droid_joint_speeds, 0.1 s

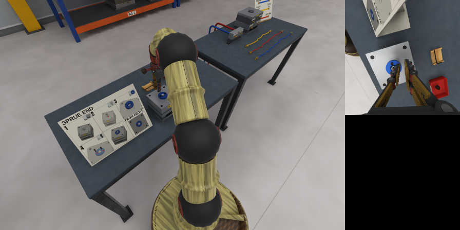R joints 35 27 25 71 3 52 74, 610 -395 189, 9 -2 -100, 93 -35 9, 13. Torso joints 244. Camera 28 130 909, 41 -46 -79, -75 -66 0

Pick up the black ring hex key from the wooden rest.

[0.02, 0.10, -0.01, -0.15, 0.13, -0.14, -1.90, 0.90, 0.000]
